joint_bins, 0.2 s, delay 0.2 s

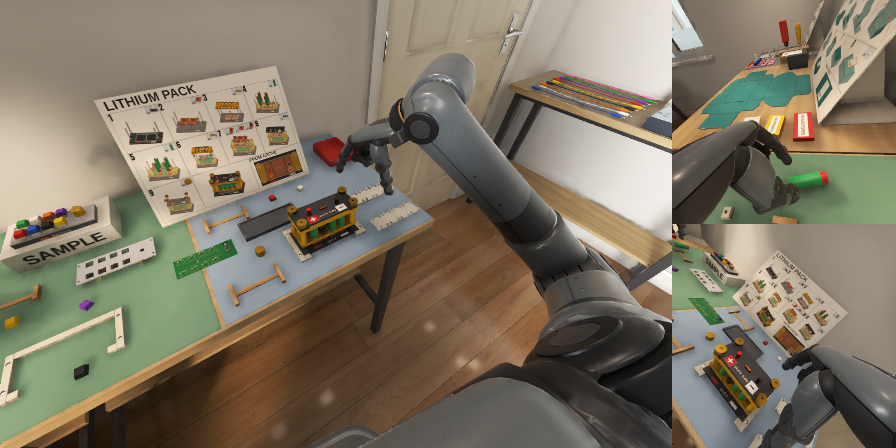R joints 19 54 3 130 63 -92 18, 517 -265 167, 1 1 -100, 92 40 1, 71, tips 17 -13 122, 29 105 124, 6 44 75, -13 40 67. L joints 65 75 -66 66 -122 92 -41, 607 536 60, 36 14 -92, 58 -81 10, 15, tips 17 -25 124, 25 -68 125, 6 -44 75, -13 -40 67. Torso joints 551. Base. Camera 123 -32 504, 63 -27 -73, -39 -92 0

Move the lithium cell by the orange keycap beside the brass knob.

128 128 128 128 128 128 128 188 128 128 128 128 128 128 128 128 128 128 128 128 124 124 127 125 127 123 130 39 128 128 128 128 128 128 128 128 128 128 128 128 128 128 128 128
